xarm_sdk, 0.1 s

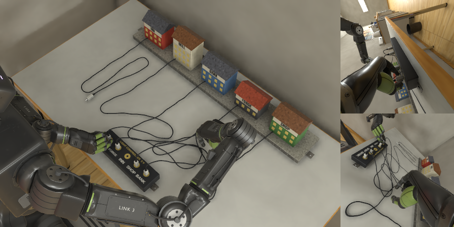R 506 -332 137, 2 -1 -100, 0 100 -1, 11, tips 14 28 124, 15 65 126, 6 43 74, -10 40 66, -22 39 59. L 319 -27 51, 90 -6 -43, 5 100 -3, 10, tips 14 -29 124, 15 -65 125, 7 -43 66, -10 -43 59, -22 -40 54. Base. Camera -49 -746 1337, 39 41 -83, 72 -70 -1
right.set_servo_cartesian([505.6, -332.5, 137.2, -179.2, 1.3, -179.9])
right.set_gripper_position(100)
right.move_thumb(14.4, 28.0, 124.3)
right.move_index(15.5, 65.2, 125.7)
right.move_middle(6.3, 43.4, 73.8)
right.move_ring(-10.1, 40.2, 66.3)
right.move_little(-21.5, 39.0, 58.9)
left.set_servo_cartesian([319.4, -27.3, 51.2, -175.6, 64.5, -178.9])
left.set_gripper_position(86)
left.move_thumb(13.7, -29.2, 124.0)
left.move_index(15.1, -65.2, 125.2)
left.move_middle(6.6, -42.6, 65.9)
left.move_ring(-10.1, -42.6, 59.1)
left.move_little(-21.5, -40.3, 54.2)
base.move(0.0, 0.0, 0.0)

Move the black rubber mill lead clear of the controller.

right.set_servo_cartesian([505.4, -332.6, 137.2, -179.2, 1.3, -179.9])
right.set_gripper_position(97)
right.move_thumb(14.5, 28.1, 124.3)
right.move_index(15.4, 65.0, 125.6)
right.move_middle(6.2, 43.2, 73.4)
right.move_little(-21.5, 39.2, 58.4)
left.set_servo_cartesian([324.6, -26.2, 69.5, -175.0, 62.1, -178.4])
left.set_gripper_position(95)
left.move_thumb(13.8, -28.5, 124.1)
left.move_index(15.0, -65.5, 125.3)
left.move_middle(6.5, -43.5, 69.5)
left.move_ring(-10.2, -40.7, 62.1)
left.move_little(-20.7, -38.5, 56.8)
